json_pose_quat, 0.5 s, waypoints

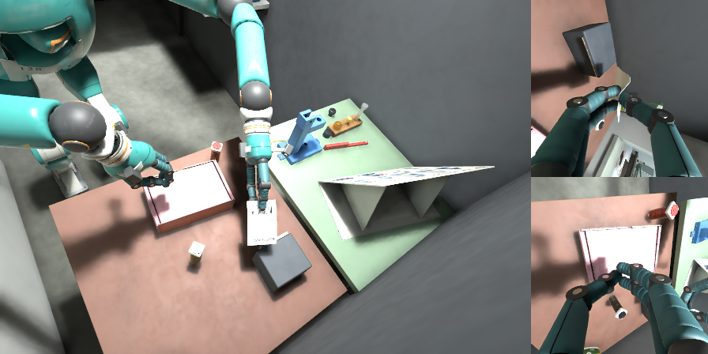R 644 27 135, 11 43 -90, 23 86 44, 0, tips 0 -5 145, 12 4 147, -12 5 146. L 823 163 160, 76 -46 -46, 39 -25 89, 0, tips 0 6 145, 12 -6 147, -12 -7 146. Base. Camera 966 -129 727, -27 50 -82, 65 72 23
{"right": {"position": [0.644, 0.027, 0.135], "rotation": [0.027, 0.128, 0.965, 0.227], "gripper": 0.000, "thumb": [0.000, -0.005, 0.145], "index": [0.012, 0.004, 0.147], "middle": [-0.012, 0.005, 0.146]}, "left": {"position": [0.823, 0.163, 0.160], "rotation": [0.452, 0.748, 0.413, 0.258], "gripper": 0.000, "thumb": [0.000, 0.006, 0.145], "index": [0.012, -0.006, 0.147], "middle": [-0.012, -0.007, 0.146]}, "base": [0.000, 0.000, 0.000]}

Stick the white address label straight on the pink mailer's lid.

{"right": {"position": [0.644, 0.028, 0.135], "gripper": 0.001, "thumb": [0.000, -0.003, 0.144], "index": [0.012, 0.001, 0.146], "middle": [-0.012, 0.004, 0.146]}, "left": {"position": [0.775, 0.147, 0.160], "rotation": [0.477, 0.823, 0.261, 0.164], "thumb": [0.000, -0.004, 0.140], "index": [0.012, 0.004, 0.143], "middle": [-0.012, 0.000, 0.144]}}
